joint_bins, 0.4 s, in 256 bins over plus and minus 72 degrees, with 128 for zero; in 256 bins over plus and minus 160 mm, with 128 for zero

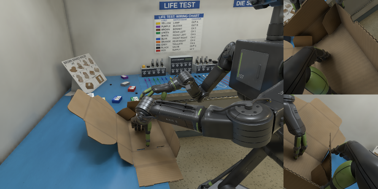R joints 21 21 -31 126 -4 -74 34, 509 -109 994, 48 6 -87, 87 10 49, 96, tips 15 -14 122, 19 101 126, 4 106 125, -12 107 122, -28 104 102. L joints 75 25 -85 68 104 -54 -48, 559 41 916, 3 -2 -100, -16 99 -2, 96, tips 15 9 122, 21 -106 124, 4 -106 125, -13 -107 121, -28 -103 103. Torso joints 463. Base. Camera 589 655 1365, -4 -93 -38, -100 6 -4

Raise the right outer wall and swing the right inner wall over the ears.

131 131 129 127 141 131 123 242 128 130 129 129 129 128 128 128 128 128 128 128 128 128 128 128 128 128 128 128 128 128 255 128 128 128 128 128 128 128 128 128 128 128 128 128 128 128 128 128 128 128
